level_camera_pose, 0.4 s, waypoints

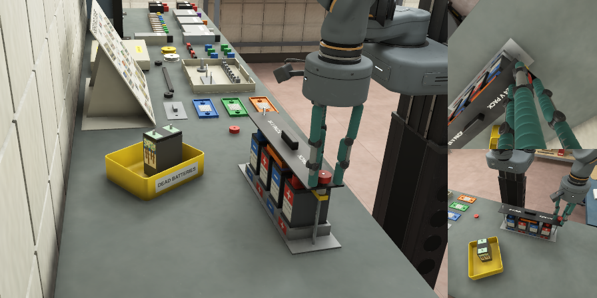R 183 411 748, 0 100 0, 22 0 -98, 35. Camera 561, 2 45 90, 100 -4 0
R546603437500600500522500402035

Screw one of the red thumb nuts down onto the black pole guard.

R546603437500600500529500404020
